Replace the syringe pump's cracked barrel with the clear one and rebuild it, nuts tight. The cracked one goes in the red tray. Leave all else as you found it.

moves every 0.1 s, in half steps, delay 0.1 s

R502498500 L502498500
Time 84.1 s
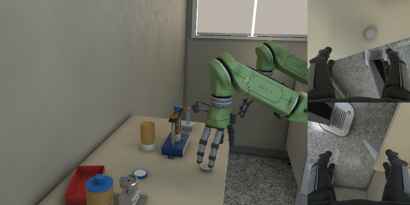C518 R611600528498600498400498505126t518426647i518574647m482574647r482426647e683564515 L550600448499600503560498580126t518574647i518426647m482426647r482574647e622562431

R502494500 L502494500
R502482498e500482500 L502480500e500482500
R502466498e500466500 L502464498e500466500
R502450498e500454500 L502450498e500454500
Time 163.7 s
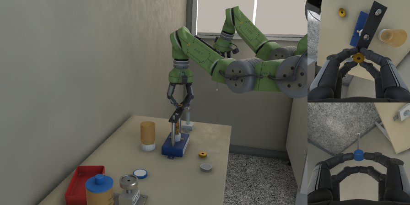C518 R578564598480594528418500443018t518484631i518517631m482505630r482494630e629543525 L528587517500600499401500483003t519510646i518491645m482490646r482509645e570543455

Ri502477484 L501498496502376500500
Ri502477484 L501498496502378500500i500505498
Ri502477484 L501498496500378500500t499496498i500506498m500507497r500495498
Ri502477484 L501498496500376500500
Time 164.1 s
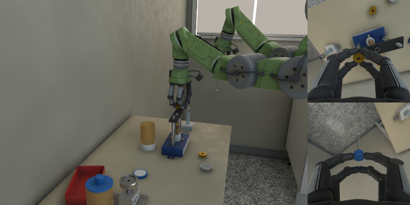C518 R578564598480594528418500443018t518484631i518517631m482505630r482494630e629543525 L527587517500600500451500413002t519509646i518491645m482491646r482509645e571540454

Ri502477484 L501498496500376500500e500482498
Ri502477484 L501498496502376500500
Ri502477484 L501498496502376500500
Ri502477484 L501498496500376500500
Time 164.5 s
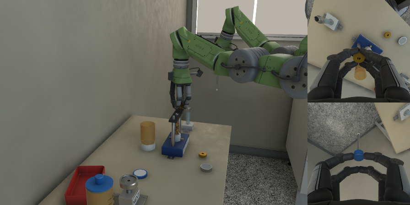C518 R578564598480594528418500443018t518484631i518517631m482505630r482494630e629543525 L527587517500600500528500404001t519509646i518491645m482491646r482509645e571535453

Ri502477484 L501498496500378500500e498482502
Ri502477484 L501498496500378500500
Ri502477484 L501498496502376500500
Ri502477484 L501498496502376500500e500490500
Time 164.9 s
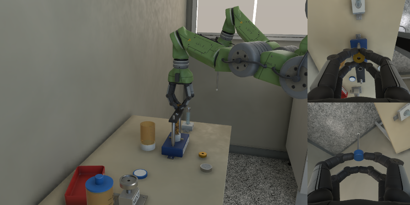C518 R578564598480594528418500443018t518484631i518517631m482505630r482494630e629543525 L527587517500600499596500472001t519509646i518492645m482491646r482509645e571531453

Ri502477484 L501498496500378500500e498500502
Ri502477484 L501496496500386500500e497502503
Ri502477484 L502492498500400500500
Ri502477484e498498502 L502486498500422500500e500492502
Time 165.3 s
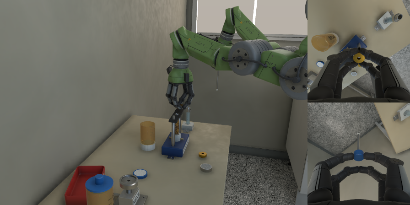C518 R578564598480594528418500443018t518484631i518517631m482505630r482494630e629543525 L527587517500600500584500554001t519509645i518492645m482492646r482509645e571530453

Ri502477484e498496502 L503480497500442500500e497498503
Ri502477484 L501478496500462500500
Ri502477484 L501478496500478500500
Ri502477484 L501482496
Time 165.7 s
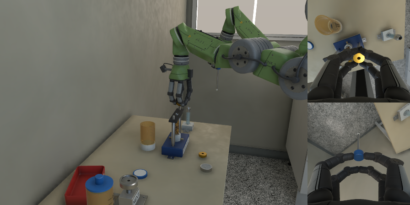C518 R578564598480594528418500443018t518484631i518517631m482505630r482494630e629542524 L527583517500600500558500581001t519509645i518492645m482492646r482509645e571528453

Ri502477484 L501492496500498500500
Ri502477484 L500496498
Ri502477484
Ri502477484
Ri502477484
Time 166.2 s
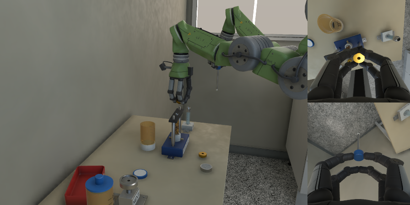C518 R578564598480594528418500443018t518484631i518517631m482505630r482494630e629542524 L527581517500600500556500583001t519509645i518492645m482492646r482509645e571527453

Ri502477484 L503498497502502500500
Ri502477484 L509498496502514500500
Ri502477484 L520498492500530500500
Ri502477484 L535498489500556500500
Ri502477484 L548498488500576500500
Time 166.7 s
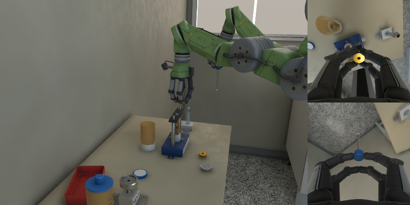C518 R578564598480594528418500443018t518484631i518517631m482505630r482494630e629542524 L529581516500600500565500576001t519509645i518492645m482492646r482509645e572528452

Ri502477484 L552502487500586500500
Ri502477484 L552506487500590500500
Ri502477484 L548510488500592500500
Ri502477484 L543516489498592498500
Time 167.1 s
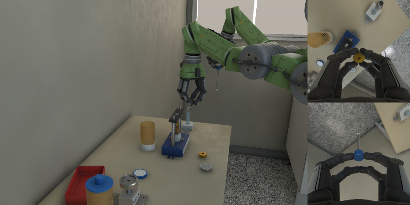C518 R578564598480594528418500443018t518484631i518517631m482505630r482494630e629542524 L539582514500600500596500526001t519509645i518492645m482492646r482509645e578532448

Ri502477484 L539524490498590498500
Ri502477484 L535532491500590500500
Ri502477484 L531540490500592500500
Ri502477484 L524548491500592498500
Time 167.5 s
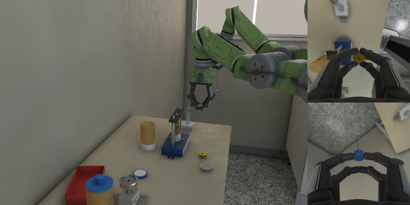C518 R578564598480594528418500443018t518484631i518517631m482505630r482494630e629542525 L548587513500600500592500461001t519509645i518492645m482492646r482509645e583538445

Ri502477484 L520556492500590498500
Ri502477484 L516564493500590498500
Ri502477484 L511568494502592500500
Ri502477484 L511568496502592500500
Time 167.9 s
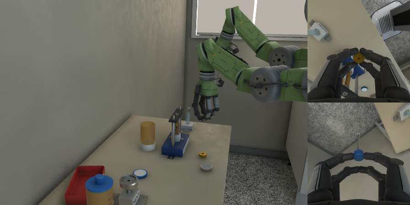C518 R578564598480594528418500443018t518484631i518517631m482505630r482494630e629542525 L552599512501600500549499413001t519509645i518492645m482492646r482509645e585548443

Ri502477484 L511568496502590500500
Ri502477484 L511568496502584500500
Ri502477484 L509560494502560500500
Ri502477484 L505548495500534500500
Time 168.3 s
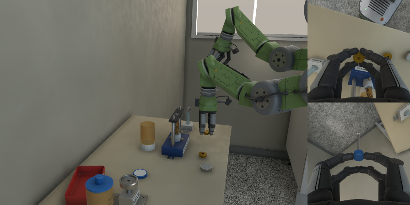C518 R578564598480594528418500443018t518484631i518517631m482505630r482494630e629542525 L554614511501600500486500401001t519509645i518492645m482492646r482509645e586556441

Ri502477484 L500534498500514500500
Ri502477484 L500526498t500496499i500505498m500506498
Ri502477484 Lt500499499i500502499m500502499r500498499
Ri502477484 Lt500505500i500495500m500496500r500504500
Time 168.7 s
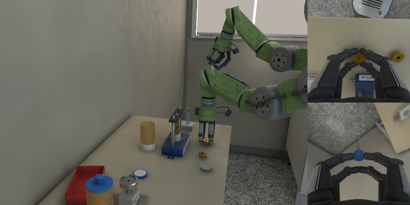C518 R578564598480594528418500443018t518484631i518517631m482505630r482494630e629542525 L555622511501600499471500404001t519509646i518492645m482492646r482509645e587559441

Ri502477484 L500498498t500509501i500491501m500491501r500508501
Ri502477484 Lt500509501i500491501m500491501r500508501
Ri502477484 Lt500507501i500493501m500492501r500508502
Ri502477484 Lt500502501i500497501m500497501r500503501
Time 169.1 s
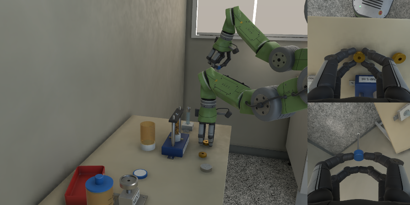C518 R578564598480594528418500443018t518484631i518517631m482505630r482494630e629542525 L555623511501600500471500404016t519517646i518485646m482485646r482515646e587560441

Ri502477484 Lm500499500
Ri502477484 Lt500499500
Ri502477484e497506505 Le498522498
Ri502477484 Le498522498
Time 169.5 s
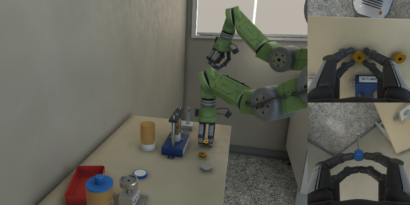C518 R578564598480594528418500443018t518484631i518517631m482505630r482494630e629542525 L555623511501600500471500404021t519519647i518481647m482482647r482519647e587560441

Ri502477484
Ri502477484
Ri502477484 L501494496t500502500i500498500m500497500r500502500
Ri502477484 L501482496t500508500i500492500m500492500r500508500
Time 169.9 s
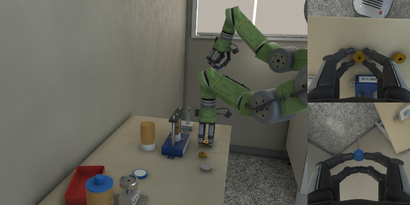C518 R578564598480594528418500443018t518484631i518517631m482505630r482494630e629543525 L555623511501600500471500404021t519518647i518481647m482482647r482519647e587562441

Ri502477484 L501466496500504500500t500510500i500490500m500489500r500510500
Ri502477484 L497438497502522500500
Ri502477484 L491410496502542500500m500495500e492480507
Ri502477484 L485392495500564500500e486472516
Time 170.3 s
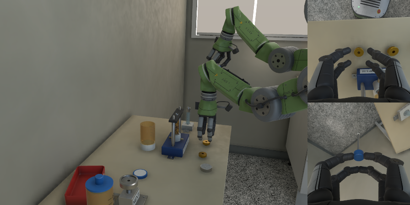C518 R578564598480594528418500443018t518484631i518517631m482505630r482494630e629543525 L554613511501600501461501408040t519528647i518472647m482472647r482528647e587560441

Ri502477484 L479386492498580500500e481464523
Ri502477484 L467392491500590500500
Ri502477484 L455408488500592500500
Ri502477484 L440432483500590502500
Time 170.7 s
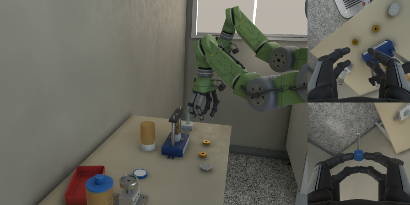C518 R578564598480594528418500443018t518484631i518517631m482505630r482494630e629543525 L549591510501600501417501444041t519529647i518471647m482471647r482529647e583553444

Ri502477484 L425452480500588502500
Ri502477484 L413474477500586502500
Ri502477484 L413488477500580500500
Ri502477484 L430496481500560502500
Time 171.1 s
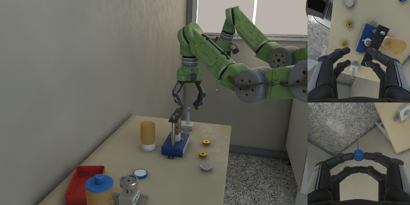C518 R578564598480594528418500443018t518484631i518517631m482505630r482494630e629543525 L535583507500600500400500497041t519529647i518471647m482471647r482529647e575548447

Ri502477484 L456498487500538502500
Ri502477484 L481498492500518502500
Ri502477484
Ri502477484
